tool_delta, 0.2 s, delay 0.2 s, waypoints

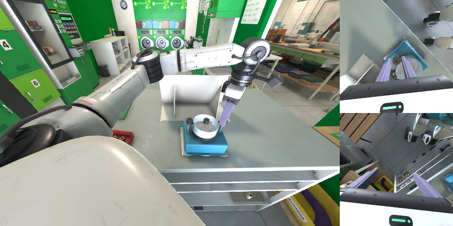R 466 187 -114, 0 100 0, -67 0 74, 128. L 228 322 353, -1 100 0, -62 0 -78, 37. Base. Head 48 39. Camera 1326, 0 63 78, 100 0 0

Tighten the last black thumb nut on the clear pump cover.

R500500500 L500500500500500399500 B500500500
